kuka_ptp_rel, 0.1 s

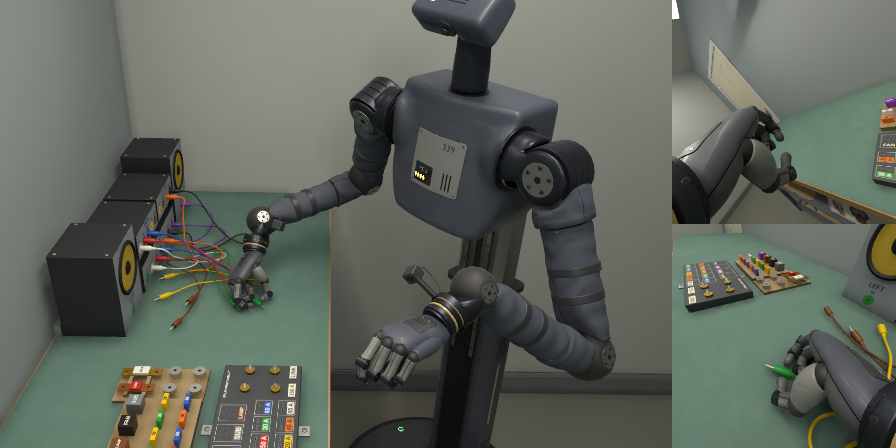R joints -28 27 18 103 76 -54 -18, 349 -317 -3, -2 56 -83, 100 4 1, 10, tips 18 29 106, 18 64 108, 6 43 74, -10 40 65, -21 39 60. L joints 2 27 -2 134 8 -62 23, 527 260 264, 58 0 -82, -82 0 -58, 9, tips 18 -30 106, 18 -65 108, 7 -43 74, -10 -40 66, -21 -39 59. Torso joints 833. Base. Camera 1036 760 929, -57 -66 -48, -76 64 2

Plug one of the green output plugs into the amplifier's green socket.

R: GRIP(8.1)
R: SET_thumb({thumb_x -0.7, thumb_y 1.8, thumb_z -0.3})
R: SET_index({index_x 0.2, index_y -2.8, index_z -0.3})
